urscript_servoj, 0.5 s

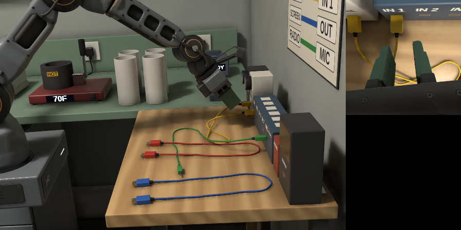R joints -12 35 91 -12 19 16, 661 116 82, 58 6 -81, 11 -99 0, 29. Torso joints 406. Camera 486 -998 442, 1 94 -33, 100 -4 -7
servoj([-0.2110, 0.6167, 1.5875, -0.2059, 0.3234, 0.2787])
rq_move(177)
set_torso([0.406])

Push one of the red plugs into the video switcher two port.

servoj([-0.0899, 0.5236, 1.7188, 0.6237, 0.3754, -0.9122])
rq_move(164)
